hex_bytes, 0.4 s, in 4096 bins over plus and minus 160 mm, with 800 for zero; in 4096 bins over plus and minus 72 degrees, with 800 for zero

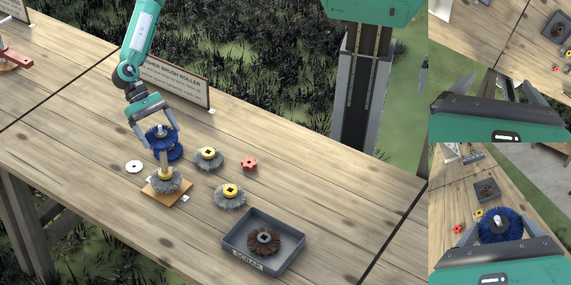R -193 1289 1418, 49 61 -62, -79 0 -62, 96. L 543 1032 1280, 0 100 0, -95 0 32, 110. Camera 1518, -2 68 73, 100 3 0

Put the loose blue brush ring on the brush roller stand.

4D7805A6F800800800379800800800800800800000
